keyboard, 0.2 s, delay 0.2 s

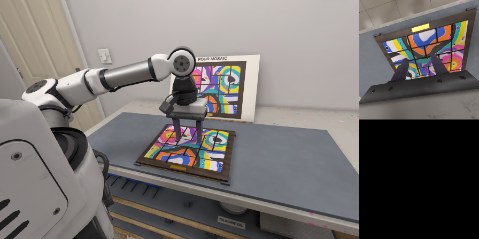R 2 289 424, 1 100 0, -93 1 36, 56. Base. Camera 389, -4 47 88, 100 9 0

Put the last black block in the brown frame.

> a6 r19 s11 z54
